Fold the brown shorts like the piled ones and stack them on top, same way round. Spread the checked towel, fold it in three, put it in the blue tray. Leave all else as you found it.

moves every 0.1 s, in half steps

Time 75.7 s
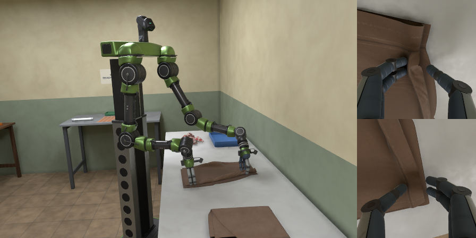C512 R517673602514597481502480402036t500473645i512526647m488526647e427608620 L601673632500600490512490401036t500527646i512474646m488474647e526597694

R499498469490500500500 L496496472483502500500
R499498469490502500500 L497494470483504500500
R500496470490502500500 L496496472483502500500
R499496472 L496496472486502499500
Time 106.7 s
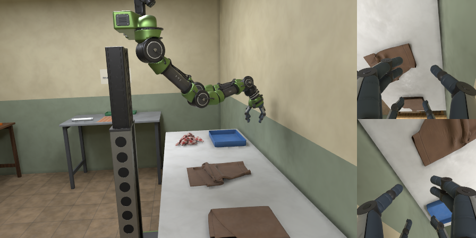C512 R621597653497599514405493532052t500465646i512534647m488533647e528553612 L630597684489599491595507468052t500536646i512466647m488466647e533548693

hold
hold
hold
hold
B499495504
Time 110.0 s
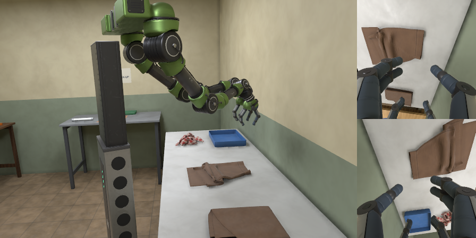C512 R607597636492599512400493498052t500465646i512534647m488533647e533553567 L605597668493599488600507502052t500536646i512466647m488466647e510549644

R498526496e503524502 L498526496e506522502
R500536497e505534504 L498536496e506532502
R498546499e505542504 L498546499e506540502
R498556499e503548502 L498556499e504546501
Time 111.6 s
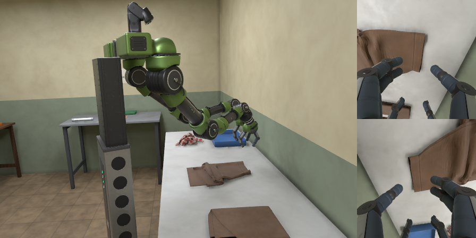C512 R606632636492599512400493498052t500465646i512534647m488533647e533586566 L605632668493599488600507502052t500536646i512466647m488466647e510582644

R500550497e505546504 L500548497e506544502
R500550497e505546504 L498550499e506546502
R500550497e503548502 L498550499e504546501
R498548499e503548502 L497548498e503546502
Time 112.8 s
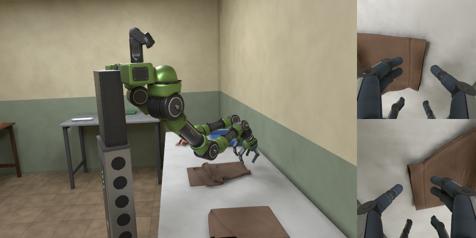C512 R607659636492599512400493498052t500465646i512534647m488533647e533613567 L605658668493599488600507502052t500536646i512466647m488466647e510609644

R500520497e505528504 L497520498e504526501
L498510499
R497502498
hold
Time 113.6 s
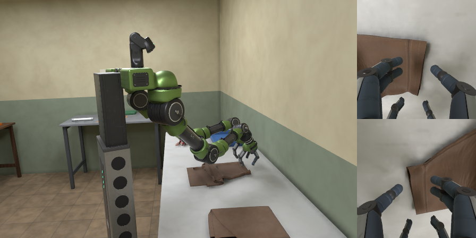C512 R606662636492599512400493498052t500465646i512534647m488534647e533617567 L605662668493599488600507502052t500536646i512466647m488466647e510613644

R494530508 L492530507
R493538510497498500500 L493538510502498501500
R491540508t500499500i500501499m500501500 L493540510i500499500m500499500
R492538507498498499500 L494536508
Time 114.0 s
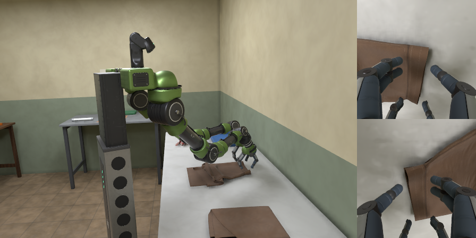C512 R605669638492599511400492497052t500465646i512534647m488534647e533616568 L604668670492599488600508504052t500536646i512466647m488466647e510613645

R495532504500498500500 L495532506502498501500
R497526500 L496526502
R498520499 L497520500
R500516497 L498516499
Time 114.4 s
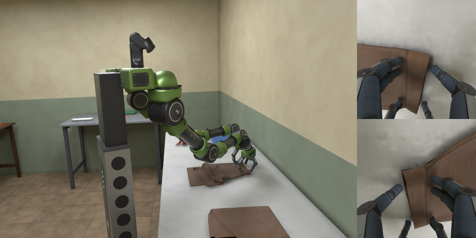C512 R605674639491599510400492496054t500464645i512535646m488535647e533616568 L604674671491599489599509505053t500536646i512466647m488466647e510613645

R500514497 L498514499
R498510499 L497510498
R498508499 L497508498
hold
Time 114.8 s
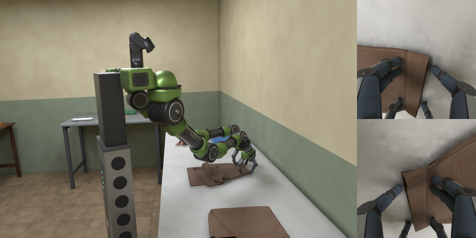C512 R605675639492599510400492496053t500465645i512535646m488535647e533616568 L604675671492599489600508505053t500536646i512465647m488465647e510613645

Rt500501500i500497500m500498500 Lt500499500i500501500m500501500
R496506499t500504500m500496500 L494506498t500495499i500504499m500504499
R494506498499500504500t500511498i500492499m500492499 L492506497t500490498i500508499m500508499
R491506498t500520495i500485497m500485497 L490506497t500481495i500515497m500514497
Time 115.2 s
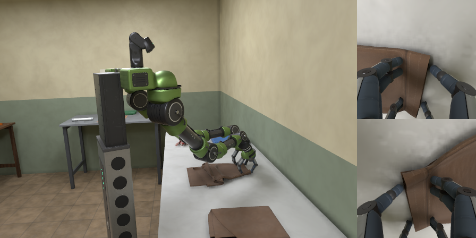C512 R605676639492599510400492496048t500467645i512533646m488532647e533616568 L604675671492599489600508505047t500532645i512467646m488468646e510613645

R490506497t500523494i500483497m500483496 L490506497500500503500t500479494i500517496m500516496
R490502497t500525491i500479495m500479494 L491504498500500503500t500482495i500517497m500515497
R492500497500500503500t500514496i500485497m500486497 L492502497500500503500t500491499i500511499m500509499
R492500497t500505500i500492499m500493499 L492500497t500499502i500505501m500504501
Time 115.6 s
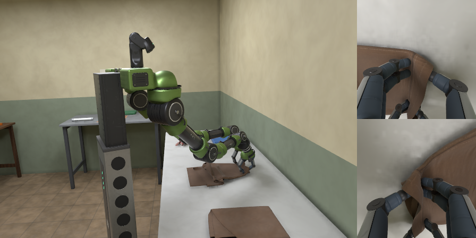C512 R604676639490599510401491496008t500491638i512517643m488515643e533616568 L602676671491599489599510505014t500513640i512481643m488483643e509614645

R492500497499500504500t500498503i500497501m500498501 L491500498499500504500m500501501
R492502497t500495504i500501502m500501502 L491502498t500504502i500499501m500498501
R491502498499498504500t500491504i500504502m500505502 L491502498t500506503i500496502m500496502
R491502498t500489505i500507503m500508503 L491502498500500503500t500508503i500494503m500494503
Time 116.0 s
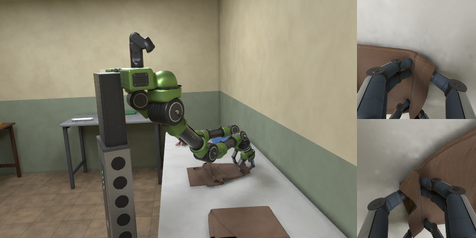C512 R603676639488599510401488496011t500487642i512514644m488514644e533616569 L601676671489599489599512505015t500516643i512484644m488484644e509614645

R490502497501500506500t500492503i500505503m500506502 L491502498499500504500t500505502
R491502496t500494503i500505503m500503502 L491502498t500499500i500499501m500501500
R492504497501500506500t500498502i500500502m500498501 L491504498498500506500t500492498i500505499m500507498
R492506497500500507500t500506498i500495498m500494498 L490504497500500507500t500483493i500512496m500514495
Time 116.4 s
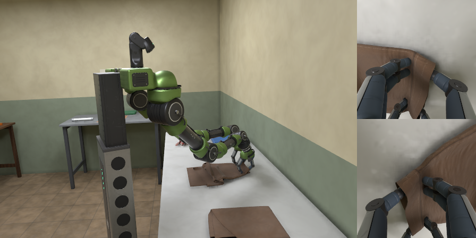C512 R602675639486599510401487496021t500481645i512519647m488520647e533616568 L601676671487599489599513505020t500518644i512482645m488481646e510613645

R490506497500500507500t500516493i500487495m500486495 L490504497500500507500t500476488i500518493m500519492
R490506497498500509500t500526487i500480491m500480491 L491502498500500507500t500479489i500518493m500518493
R491504498i500482492m500482492 L491500498501500506500i500516494
R492500497499500504500t500517491i500484494m500485494 L491500498m500515494
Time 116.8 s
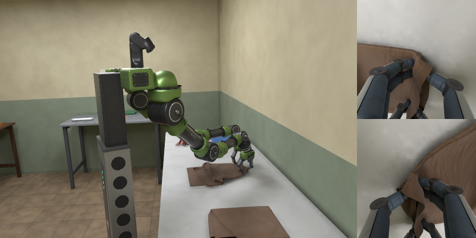C512 R600676639482598510402482496001t500493640i512511643m488511644e534615569 L599676671483598489598518505002t500508640i512489643m488490644e511612645

R492502497 L491502498t500483491
R492502497 L491502498499500502500t500482491i500515494m500515494
R492502497t500517491m500484493 L491502498
Ri500485493
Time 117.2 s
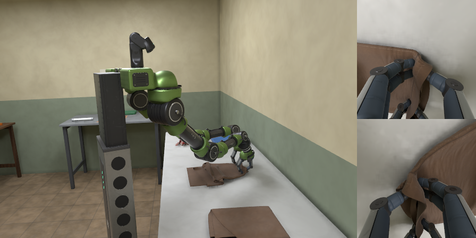C512 R599676639481598510402481496000t500493640i512510644m488510644e534615569 L598676671482598489598519505002t500508641i512489644m488490644e510612645

Lt500481490i500516493m500516493
hold
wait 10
R497498498501500498500 L496498499501500498500
R497492498501500496500 L494492498501500496500
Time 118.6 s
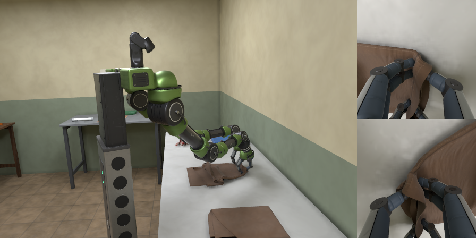C512 R599676639481598510402481496000t500493640i512510644m488510644e534616569 L598676671482598489598519505001t500508641i512489644m488490644e510613645

R495482496 L494484498499500494500
R494472498499500494500 L494474498499500494500
R494464498500500493500 L494464498499500494500
R496460499500500493500t500517491 L494460498502500494500
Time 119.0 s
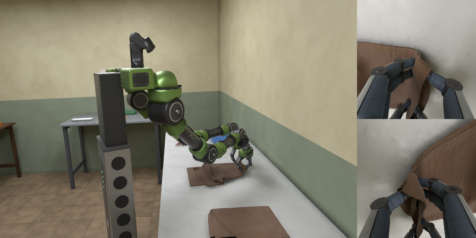C512 R599671639485598510401485496000t500493640i512510644m488510644e532617568 L597671671485598488599515505001t500508641i512489644m488490644e508616644

R494454498502500491500i500484493 L493454500500500493500
R494446498502500491500 L494446498500500490500
R492436497501500488500 L493434500500500487500
R492426497501500488500 L491426498500502487500
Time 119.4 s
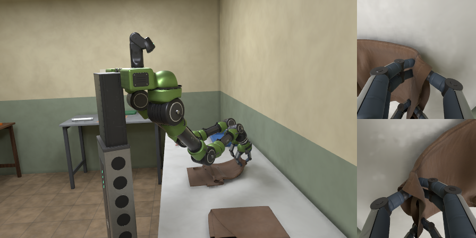C512 R598662638491599511401491496000t500493641i512509644m488510644e530619567 L597662671492599489600509505001t500508641i512489644m488490644e505619644

R491420498502502487500 L491418498500502487500i500516493
R491418498501502488500t500518491 L491418498498500489500
R491422498500500487500 L491422498498500489500
R491428498501500488500 L491430498498500489500
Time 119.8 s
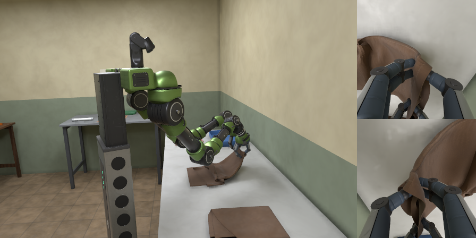C512 R597650638497599511400498496000t500493641i512510644m488511644e528620568 L596649671498599488600502504001t500508641i512490644m488490644e503620644

R492444497502500487500t500518490m500483492 L494446498500500487500i500516493
R495460496501502488500i500483492 L494460498498500489500
hold
R498490499501500496500
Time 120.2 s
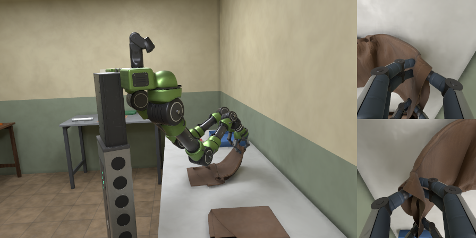C512 R596642638504599512400505497000t500493641i512510644m488511644e527620568 L595642671505599488600495504001t500508641i512490644m488490644e501621645

L500496497501500498500i500516493
hold
Lm500516493
hold
hold
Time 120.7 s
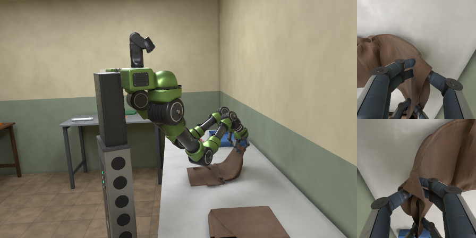C512 R596642638505599512400505496000t500493641i512510644m488511644e526621568 L595641671506599488600495504001t500508642i512490644m488491644e501621645

R500498497 Lt500480489
L501500498m500516492
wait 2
L500496497
hold
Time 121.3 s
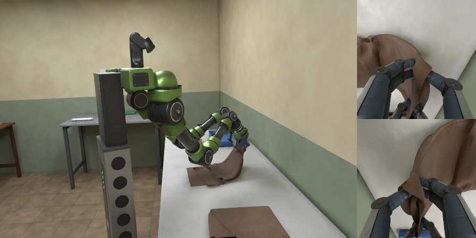C512 R597642638505599512400505496000t500493641i512510644m488511644e526621568 L596642671506599488600495504001t500508642i512490644m488491644e502621645

hold
hold
R500490497500502497500 L498492499500504497500
R498482499500504493500 L498484499498506493500
R497468500500506490500 L497470500497508490500
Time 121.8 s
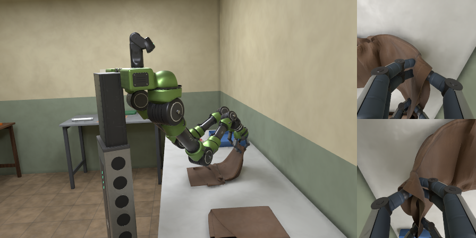C512 R597641638506599512400507497000t500493641i512510644m488511644e526621568 L596641670507599488600493502001t500508642i512490644m488491644e501621645

R497458500500508490500 L497458500497506490500
R497442500500508490500 L498442503497506490500
R498432503500508490500 L499430504497506490500
R498422503500506490500 L499422504499508492500
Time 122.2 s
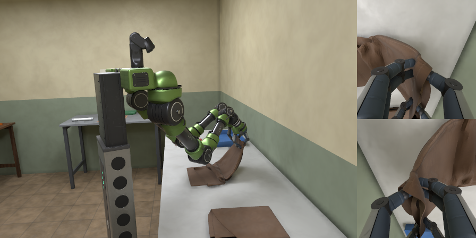C512 R597632639513598512401513502000t500493641i512510644m488511644e526619571 L596632671512598485599487498001t500508642i512490644m488491644e502620647

R496416505500506490500 L499416504500508490500
R498410506500506490500 L499412504499508492500
R498408506500508490500 L499408504497508490500
R498408506500508490500 L501408506497508490500
